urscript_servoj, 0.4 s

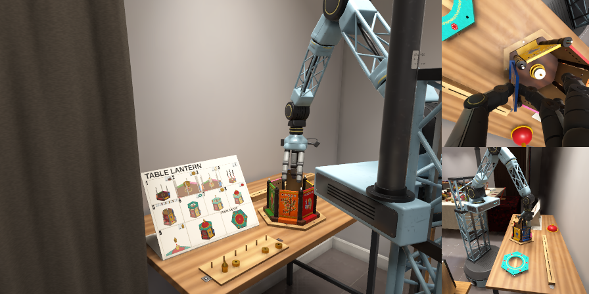R joints 0 37 2 114 3 34 -146, 641 34 962, -7 5 -100, -81 58 9, 0, tips 0 -13 176, 30 99 175, 0 9 178, -30 95 176. Torso joints 603. Base. Camera -551 699 1377, 94 -26 -21, -27 -96 -2
servoj([-0.0008, 0.6407, 0.0395, 1.9810, 0.0562, 0.5873, -2.5405])
rq_move(255)
set_thumb([0.000, -0.013, 0.176])
set_index([0.030, 0.099, 0.175])
set_middle([0.000, 0.009, 0.178])
set_ring([-0.030, 0.095, 0.176])
set_torso([0.603])
set_base([0.000, 0.000, 0.0000])

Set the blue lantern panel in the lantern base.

servoj([0.0016, 0.6528, 0.0425, 1.9853, 0.0547, 0.5672, -2.5401])
set_thumb([0.000, -0.003, 0.172])
set_middle([0.000, -0.006, 0.170])
set_ring([-0.030, 0.096, 0.176])
set_base([0.000, 0.000, -0.0001])
